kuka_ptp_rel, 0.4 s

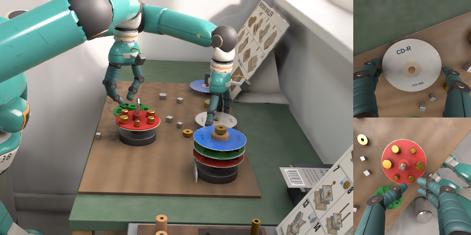R joints 148 14 -90 78 -60 83 47, 375 176 119, -2 -6 -100, -72 -70 6, 19, tips 0 -19 145, 12 18 147, -12 17 147. L joints 112 63 -78 73 -84 88 -72, 626 263 32, 0 0 -100, -29 -96 0, 126, tips 0 76 145, 12 -74 147, -12 -74 146. Torso joints 353. Base. Camera 571 -882 567, -5 90 -43, 100 7 5

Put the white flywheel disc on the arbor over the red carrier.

R: GRIP(19.1)
L: PTP_REL {A1 -0.02, A2 -0.03, A3 0.00, A4 -0.07, A5 -0.01, A6 -0.01, A7 -0.05}
L: GRIP(110.5)
L: SET_thumb({thumb_x 0.0, thumb_y -12.9, thumb_z -0.1})
L: SET_index({index_x 0.0, index_y 12.0, index_z 0.4})
L: SET_middle({middle_x 0.0, middle_y 12.5, middle_z 0.2})
